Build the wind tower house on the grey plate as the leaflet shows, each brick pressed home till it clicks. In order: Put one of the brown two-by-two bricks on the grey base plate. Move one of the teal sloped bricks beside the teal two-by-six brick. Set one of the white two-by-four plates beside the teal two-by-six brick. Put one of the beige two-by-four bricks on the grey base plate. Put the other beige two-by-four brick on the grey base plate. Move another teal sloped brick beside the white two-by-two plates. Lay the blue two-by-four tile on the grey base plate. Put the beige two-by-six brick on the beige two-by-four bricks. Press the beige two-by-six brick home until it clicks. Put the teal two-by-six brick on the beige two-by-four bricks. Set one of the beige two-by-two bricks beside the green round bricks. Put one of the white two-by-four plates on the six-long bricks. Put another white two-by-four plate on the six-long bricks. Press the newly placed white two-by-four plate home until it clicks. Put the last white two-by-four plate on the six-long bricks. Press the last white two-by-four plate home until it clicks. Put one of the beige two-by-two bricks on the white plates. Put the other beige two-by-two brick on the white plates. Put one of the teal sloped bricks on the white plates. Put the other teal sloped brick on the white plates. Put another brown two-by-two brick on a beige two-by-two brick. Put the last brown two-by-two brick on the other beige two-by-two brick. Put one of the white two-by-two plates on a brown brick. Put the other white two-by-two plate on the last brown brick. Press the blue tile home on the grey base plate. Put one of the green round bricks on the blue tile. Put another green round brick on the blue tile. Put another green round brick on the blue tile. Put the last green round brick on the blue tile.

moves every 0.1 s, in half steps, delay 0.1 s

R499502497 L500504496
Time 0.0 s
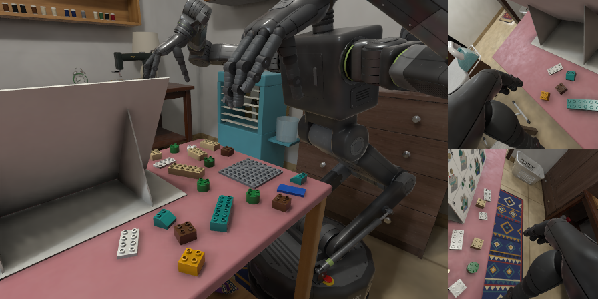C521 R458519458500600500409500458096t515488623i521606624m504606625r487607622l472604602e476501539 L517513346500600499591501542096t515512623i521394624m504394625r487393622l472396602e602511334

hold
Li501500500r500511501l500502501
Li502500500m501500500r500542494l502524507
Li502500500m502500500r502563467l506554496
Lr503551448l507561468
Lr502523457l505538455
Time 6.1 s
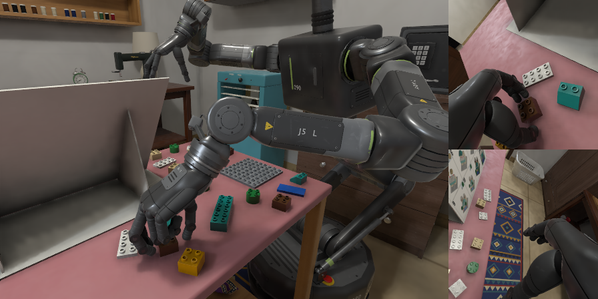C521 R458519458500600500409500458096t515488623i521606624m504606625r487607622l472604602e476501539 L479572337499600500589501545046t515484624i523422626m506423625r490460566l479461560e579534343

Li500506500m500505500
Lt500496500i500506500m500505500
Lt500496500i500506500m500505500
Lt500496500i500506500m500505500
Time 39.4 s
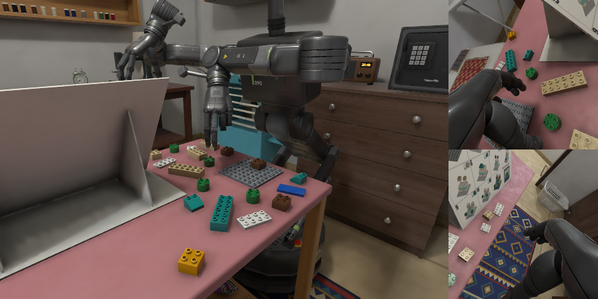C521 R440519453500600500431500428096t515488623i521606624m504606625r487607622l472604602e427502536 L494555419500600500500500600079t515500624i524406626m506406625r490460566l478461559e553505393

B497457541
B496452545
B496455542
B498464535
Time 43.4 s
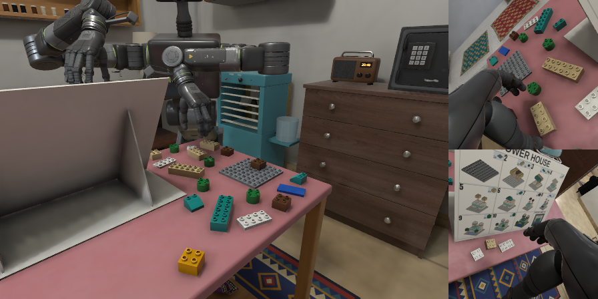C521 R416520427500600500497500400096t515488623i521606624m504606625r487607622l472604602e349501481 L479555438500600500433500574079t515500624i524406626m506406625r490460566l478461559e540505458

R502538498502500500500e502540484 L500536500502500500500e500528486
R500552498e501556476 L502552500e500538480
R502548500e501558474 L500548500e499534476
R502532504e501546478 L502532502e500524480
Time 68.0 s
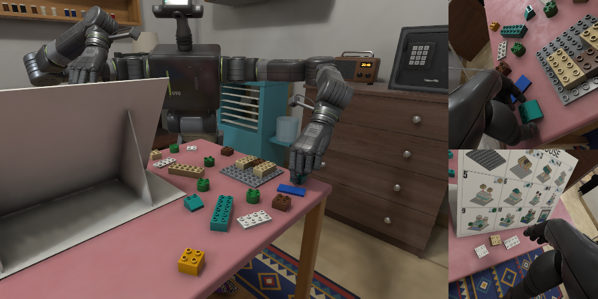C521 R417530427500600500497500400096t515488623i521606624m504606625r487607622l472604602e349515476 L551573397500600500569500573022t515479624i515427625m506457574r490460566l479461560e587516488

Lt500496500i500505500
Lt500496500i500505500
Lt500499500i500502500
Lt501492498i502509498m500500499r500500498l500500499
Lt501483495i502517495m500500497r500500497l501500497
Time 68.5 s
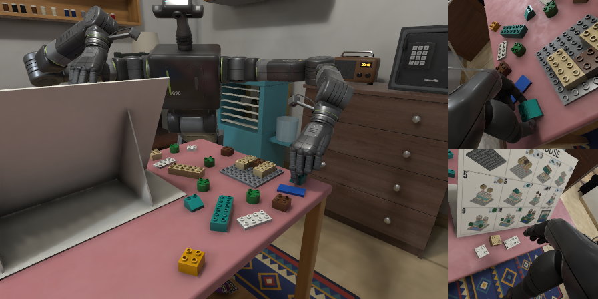C521 R417530427500600500497500400096t515488623i521606624m504606625r487607622l472604602e349515476 L551573397500600500569500573016t515475625i515431626m506457574r490460566l479461560e587516488

Lt502479493i503521493r500500497
Lm500500497r500500497l501499497
Lt502479494i503521494m500500497r500500497
Lm500500497r500500497l500500498
Lm500500497r500500497l500500498
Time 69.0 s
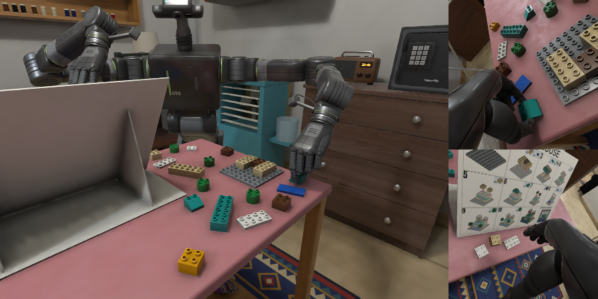C521 R417530427500600500497500400096t515488623i521606624m504606625r487607622l472604602e349515476 L551573397500600500569500573013t515473624i515432625m506456570r490460562l479460556e587516488

hold
L498496502i504521493m500500497r500499497l500499498
L494476506
L484454512m500500497r500499498l500499498
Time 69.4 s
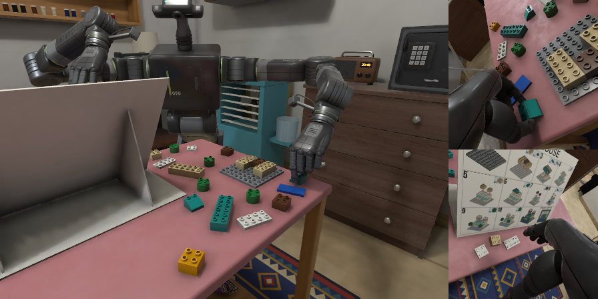C521 R417530427500600500497500400096t515488623i521606624m504606625r487607622l472604602e349515476 L551573397500600500569500573013t515473624i515432625m506456567r490460559l479460554e587515488

L453446533500502500500e506470514
L421452554500504500500
L400466572500506498500i502521493m500499499r500499499l500499499
L392482579500506500500
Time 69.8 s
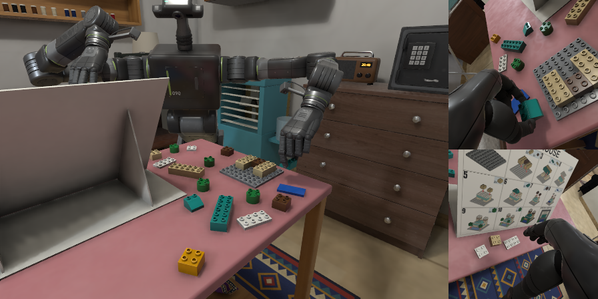C521 R417530427500600500497500400096t515488623i521606624m504606625r487607622l472604602e349515476 L543563403500600499570500572013t515473624i516432625m506456564r490459557l478459552e588511491

L390490579500506500500
L388490579502506500500r499499499e496480496
L388490579502506500500
L388490579500506502500
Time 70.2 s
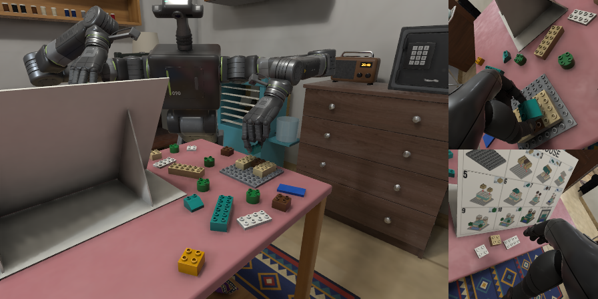C521 R417530427500600500497500400096t515488623i521606624m504606625r487607622l472604602e349515476 L521560418501600499572500569014t515473624i515432625m506455563r490458556l478458551e589509494

L388490579500506502500
L390492579500506500500e467472457
L404510568502504500500e463474453
L423528556502504500500
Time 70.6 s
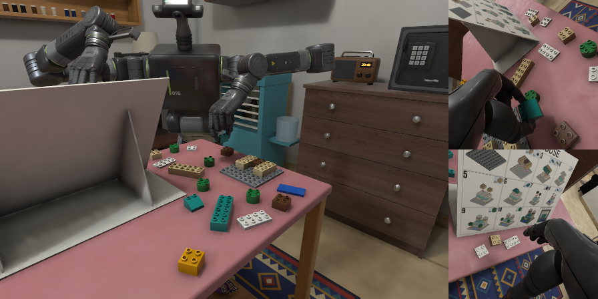C521 R417530427500600500497500400096t515488623i521606624m504606625r487607622l472604602e349515476 L498558434501600499575500566014t515473624i515432625m506455563r490458556l478458551e585504488

L451542537
L475548523500502502500
L490534508
hold
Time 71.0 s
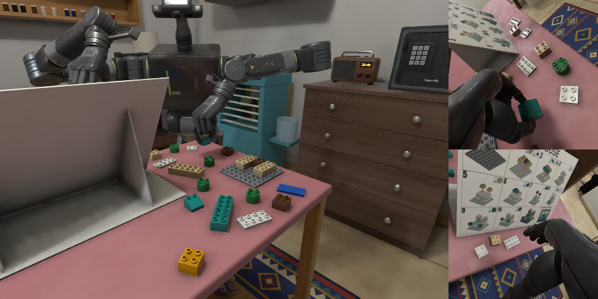C521 R416530427500600500497500400096t515488623i521606624m504606625r487607622l472604602e349515476 L487565442501600500577499564014t515473624i515432625m506455563r490458556l478458551e580505480

hold
hold
L502502502
hold
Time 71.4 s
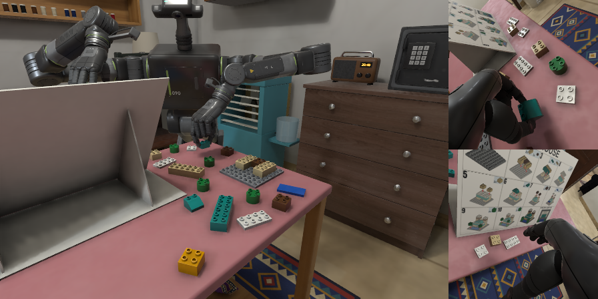C521 R416530427500600500497500400096t515488623i521606624m504606625r487607622l472604602e349515476 L486566443500600500577500564014t515473624i515432625m506455563r490458556l478458551e580505480

L500512502
L500526502
L500536502
L500532502
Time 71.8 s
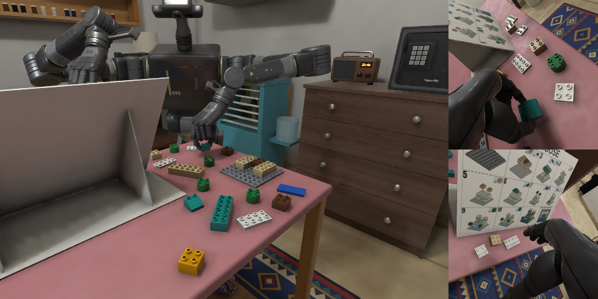C521 R416530427500600500497500400096t515488623i521606624m504606625r487607622l472604602e349515476 L486569443500600500577500564014t515473624i515432625m506455563r490458556l478458551e580507480

L498520502t501489497i501511497
Lt499500500i500501500
L500504502t500501500i500499500
Lt500501500i500499500
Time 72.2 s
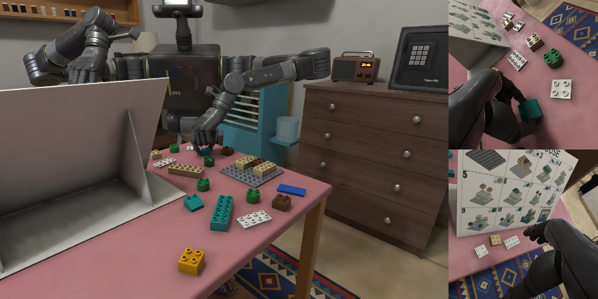C521 R416530427500600500497500400096t515488623i521606624m504606625r487607622l472604602e349515476 L486573443500600500577500564016t515475624i515431625m506455563r490458556l478458551e579509479

Lt500501500i500498500
Lt500502500i500498500
Lt500509500i500492500m500501504r500500503l501502502
Lt500508500i500494500m500500506r500501503l500501502
Lt500505500m500500506r500502507l500501504
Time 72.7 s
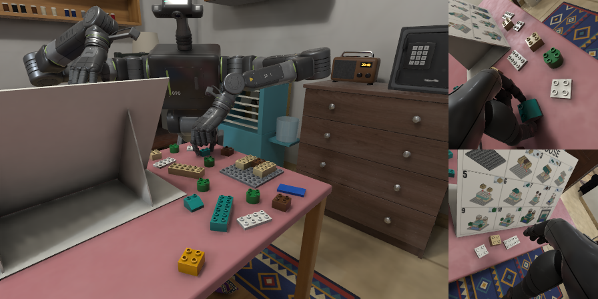C521 R416530427500600500497500400096t515488623i521606624m504606625r487607622l472604602e349515476 L486573443500600500577500564024t515480624i515425625m506456565r490458557l478459552e580509479

Lm500500506r500500504l500501503
Lm500501505r500500503l501503504
Lr500500502l501501504
Lm500500502l501501503
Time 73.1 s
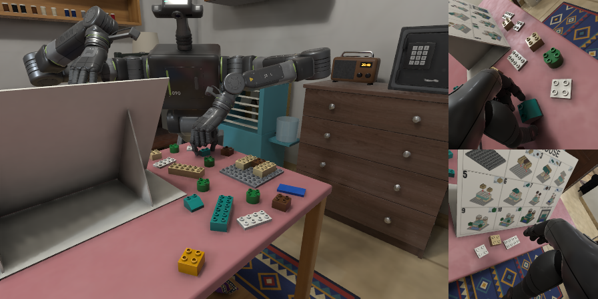C521 R416530427500600500497500400096t515488623i521606624m504606625r487607622l472604602e349515476 L486573443500600500577500564028t515483624i515423625m506457573r490459562l478461557e580509479

Lr500500502
L500492502r500500502l500500501
L500478500e496476502
L498466500e500474504
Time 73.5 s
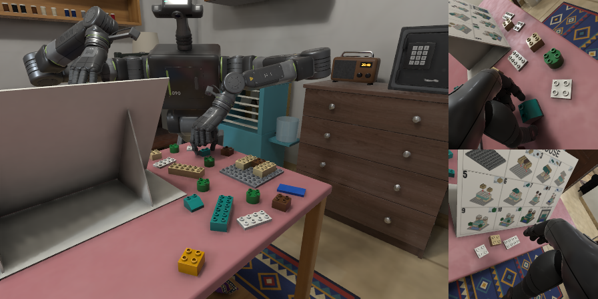C521 R417530427500600500497500400096t515488623i521606624m504606625r487607622l472604602e349515476 L486572443500600500577500564028t515483624i515423625m506457574r490459565l478461559e580509479

L498462502r500501501e498478504
L500472502e498482504
Le498490502
L500498502
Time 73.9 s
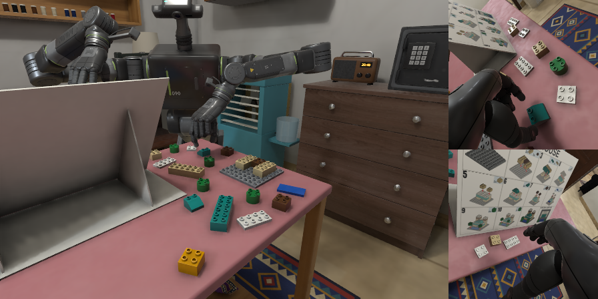C521 R416530427500600500497500400096t515488623i521606624m504606625r487607622l472604602e349515476 L486566443500600500577500564028t515483624i515423625m506457574r490460566l478461559e580505480

hold
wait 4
Lt500501500i500498500
Lt500507501i500491501
Lt500517501i500481501
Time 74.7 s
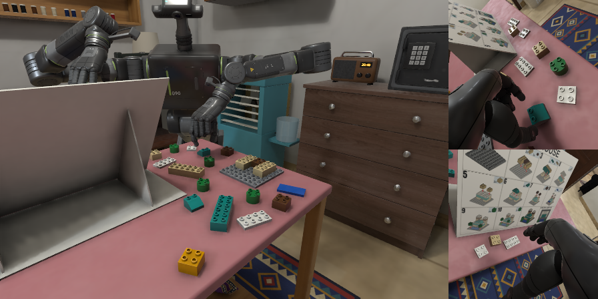C521 R417530427500600500497500400096t515488623i521606624m504606625r487607622l472604602e349515476 L486565443500600500577500564028t515483624i515423625m506457574r490460566l478461559e580505480

Lt500524499i500476498
Lt501522498i501481497
hold
hold
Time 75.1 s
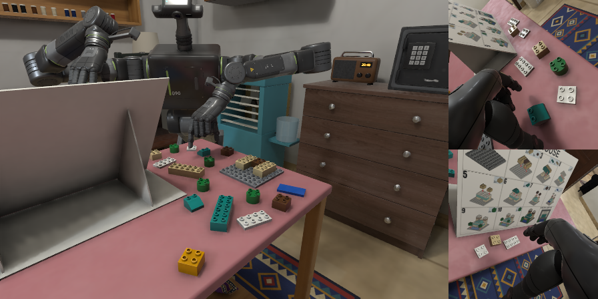C521 R417530427500600500497500400096t515488623i521606624m504606625r487607622l472604602e349515476 L486565443500600500577500564064t515507624i515398625m506456574r490460566l478461559e580505480

hold
hold
L508484494500498500500
L520470482500496500500t500492501i500503501
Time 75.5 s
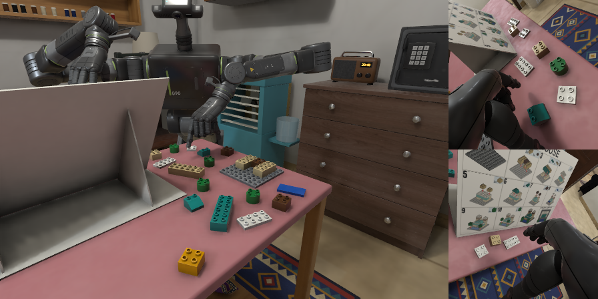C521 R416530427500600500497500400096t515488623i521606624m504606625r487607622l472604602e349515476 L486565443500600500577500564072t516512623i516394624m506457574r490460566l478461559e580505480

L545476455500490500500t499487502i499508502
L570494430500484500500t499485500i499511502
L586506416500480500500t500487494i500513500e519506526
L588508412500480500500t500489488i500511495
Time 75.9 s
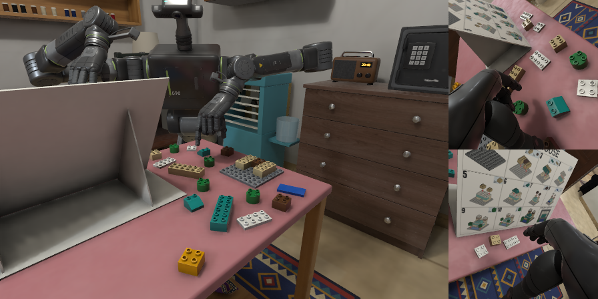C521 R416530427500600500497500400096t515488623i521606624m504606625r487607622l472604602e349515476 L492561436500600500574500568059t515503624i515400625m506456574r490460566l478461559e583505485

L588508412498480500500t501489484i500510490
L590510412498480500500t501491488i501511483
L590510412498480498500i501510487
L590510412500480498500t500498499i500499502
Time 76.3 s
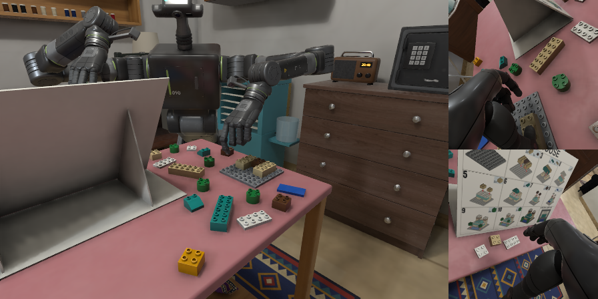C521 R417530427500600500497500400096t515488623i521606624m504606625r487607622l472604602e349515476 L511562418500600500563500577035t516486611i515416618m506456574r490460566l478461559e585507488

L588510412500480500500t500493498i500504500m500500498r500499498l501500499e488502480
L588508412498480500500t500499499i500500498m500500501r500499500l501500500e485502478
L586508414498480498500t500496498i500505495m500500499r500500499l501500499e479504471
L578512422498482498500t501494498i501506497m500500497r500500497l500500498e477508469
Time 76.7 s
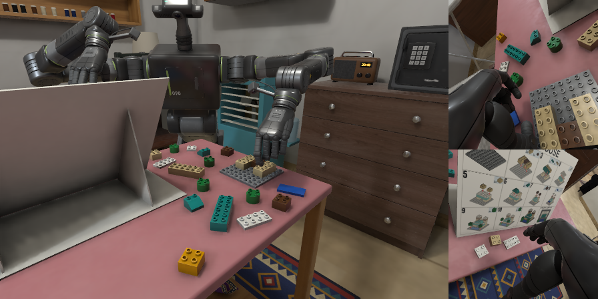C521 R417530427500600500497500400096t515488623i521606624m504606625r487607622l472604602e349515476 L529564400500600501552500585025t516480607i516423612m506456573r490460565l479461559e584509485

L555526447498488500500t501489498i502510497r500500497l501500497
L529536471498492500500t500504501i500499499m500500502r500500502l500500501
L510528490i499495500r500500502
Lr500500502
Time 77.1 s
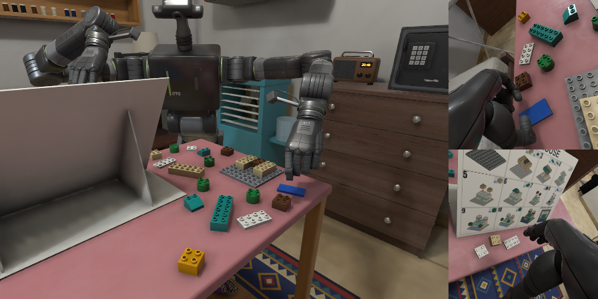C521 R417530427500600500497500400096t515488623i521606624m504606625r487607622l472604602e349515476 L543568386500600500543500590013t517472605i517431607m506456571r490460563l479461557e580511480

Lr500500501l500500501
Li500499500
hold
L500510502
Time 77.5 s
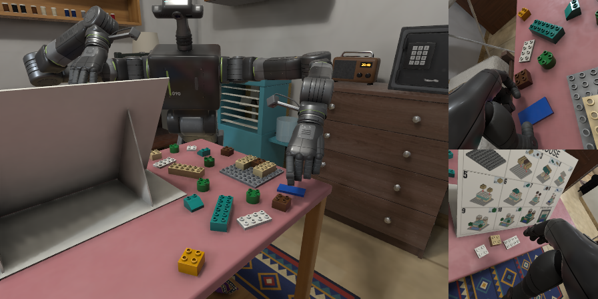C521 R417530427500600500497500400096t515488623i521606624m504606625r487607622l472604602e349515476 L544570385500600500542500591026t516481606i516425607m506456574r490460566l478461559e580512479

L500528502
L500540502502502500500
L498540502
L498528502500500500500
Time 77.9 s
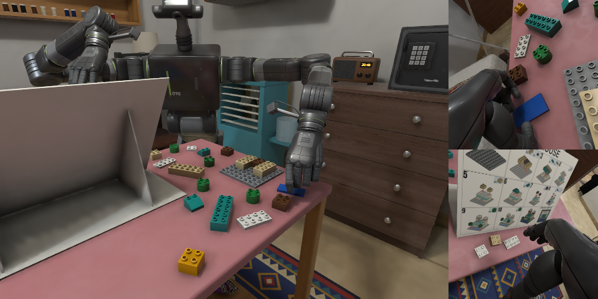C521 R417530427500600500497500400096t515488623i521606624m504606625r487607622l472604602e349515476 L544576385500600501542499591026t516481606i516425607m506456574r490460566l478461560e580514479

hold
hold
hold
Lt500495500i500505500
hold
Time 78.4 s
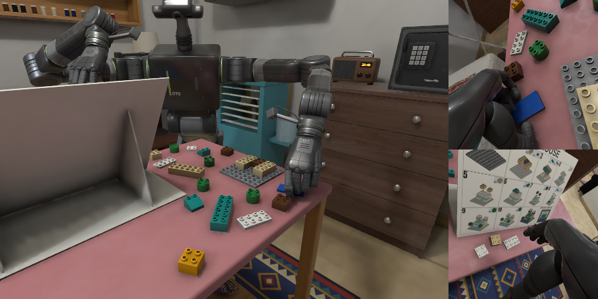C521 R417530427500600500497500400096t515488623i521606624m504606625r487607622l472604602e349515476 L544579385500600500542500591026t516481606i516425607m506456574r490460566l478461560e580515478

Li501505500
Li501505500
Li500505500
Lt501498500i501505500
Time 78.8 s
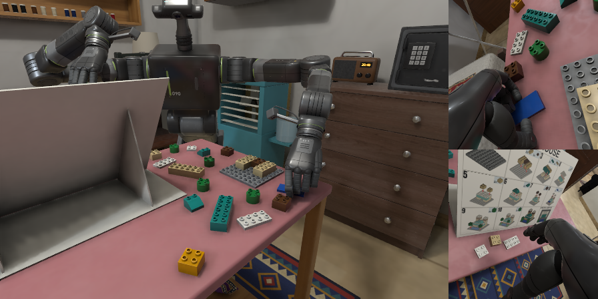C521 R417530427500600500497500400096t515488623i521606624m504606625r487607622l472604602e349515476 L544579385500600500542500591018t516476606i517431607m506456574r490460566l478461560e580515478

Lt500501500i500501500
Lt500497499i500502499m500500498r500500499l500500499
Lt500494498i500505498m500500497r500500497l501500497
Lt500493498i501506497m500500497
Lt501493498i502509497m500500497r500500497l501499497
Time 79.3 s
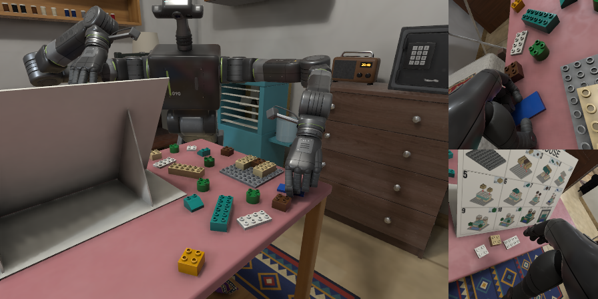C521 R417530427500600500497500400096t515488623i521606624m504606625r487607622l472604602e349515476 L544578385500600500542500591016t517476606i517433608m506456573r490460565l478461558e580515478

Lt501492498m500500497r500500497l501499497
Lm500500497
Lt500492497m500500497r500500497l500500498
hold
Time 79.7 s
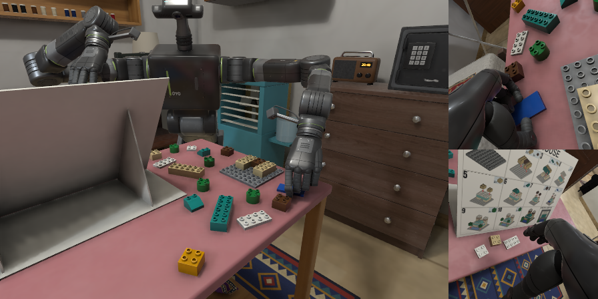C521 R417530427500600500497500400096t515488623i521606624m504606625r487607622l472604602e349515476 L544578385500600500542500591015t517475607i518433608m506456569r490460561l479460555e580515478

L498498502m500500497r500499497l500500498
L494480504500502500500
L484458508500504500500m500500497r500499498l500499498
L457444523498514500500e502470506
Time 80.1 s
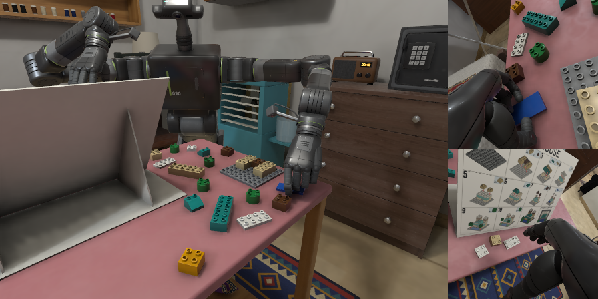C521 R417530427500600500497500400096t515488623i521606624m504606625r487607622l472604602e349515476 L543577385500600501542499591015t517475607i518433608m506456565r490459558l479460553e580515479

L427446542500524500500e500470504
L403460554500532500500m500499499r499499499l500499499e496476498
L391478559500536500500
L401504552500532500500
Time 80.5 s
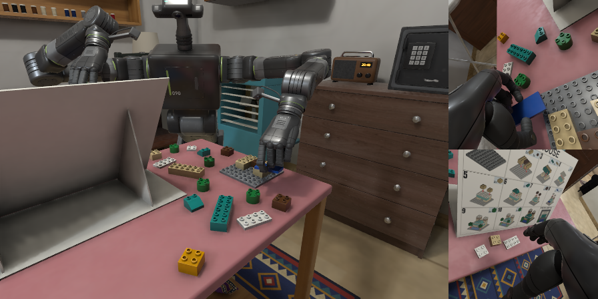C521 R417529427500600500497500400096t515488623i521606624m504606625r487607622l472604602e349515476 L531567392500600500555500583015t517475607i518433608m507456563r490459557l478459551e580510480

L421524542502526500500
L451542527502518500500
L474544515
L492532506
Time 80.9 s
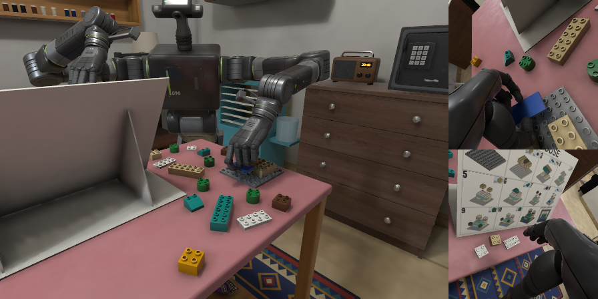C521 R416530427500600500497500400096t515488623i521606624m504606625r487607622l472604602e349515476 L514571400501600500571499571016t517475607i518433608m506455563r490458556l478458551e579511478

hold
L500502502
hold
hold
L500506502
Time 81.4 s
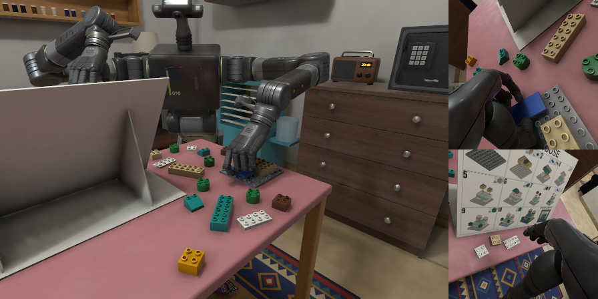C521 R417530427500600500497500400096t515488623i521606624m504606625r487607622l472604602e349515476 L513574401500600501571499571016t517475607i518433608m506455563r490458556l478458551e578513477

L502512502
L502514502
L500512502e498496498
L500508502
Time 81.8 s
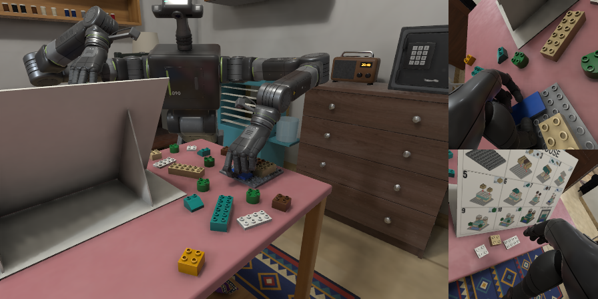C521 R417530427500600500497500400096t515488623i521606624m504606625r487607622l472604602e349515476 L513575401500600500571499571016t517475607i518433608m506455563r490458556l478458551e578513477

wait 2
L500504502
L500500502t500494498i500507497r500499499
Lt500498499i500503499r500499500
Lt500501500i500499500r500501500
Lt500502500r500501500
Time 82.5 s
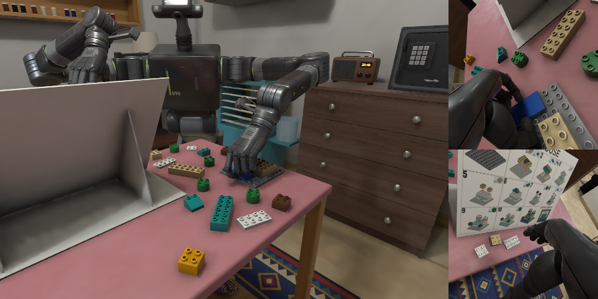C521 R417530427500600500497500400096t515488623i521606624m504606625r487607622l472604602e349515476 L514576401500600501571499571016t517475607i517433608m506455563r490457556l478458551e578513477

L498500502t500503500i500498500
Lt500503500i500497500
Lt500504500i500494500m500500502r500500502l500501501
Lt499502500i499496500m500501506r500501504l500501503
